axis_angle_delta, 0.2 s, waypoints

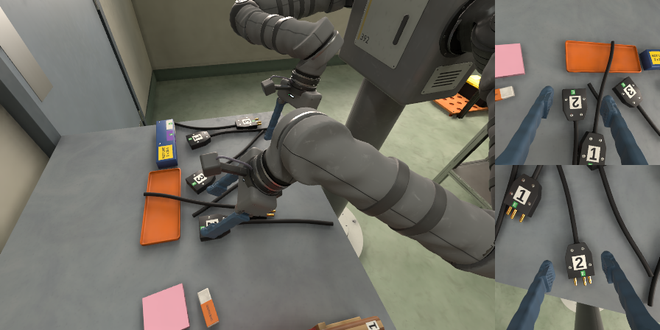R 398 108 87, 25 8 -96, 32 -95 0, 73. L 608 280 110, 53 -27 -81, -29 -95 13, 73. Camera 612 532 507, -19 -65 -74, -96 27 1

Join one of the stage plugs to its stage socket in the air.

right position: 0.0 0.0 0.0; rotation: 0.84 0.50 0.22 0.2
left position: -0.3 -0.8 -1.2; rotation: 0.45 0.78 0.43 12.8
